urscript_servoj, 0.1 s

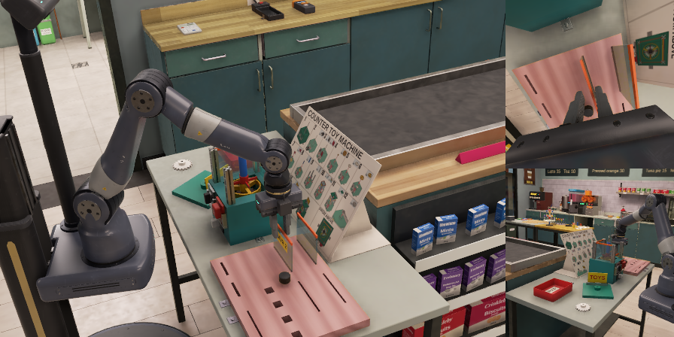R joints 17 37 76 0 66 -121, 533 -146 895, 0 0 -100, 97 24 0, 22. Torso joints 416. Base. Camera 376 -1390 1805, 7 87 -50, 99 -12 -7
servoj([0.3011, 0.6500, 1.3290, 0.0032, 1.1589, -2.1191])
rq_move(204)
set_torso([0.416])
set_base([0.000, 0.000, 0.0000])

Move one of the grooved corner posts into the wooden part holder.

servoj([0.2974, 0.5986, 1.2922, 0.0029, 1.2474, -2.1150])
set_base([0.000, 0.000, 0.0004])
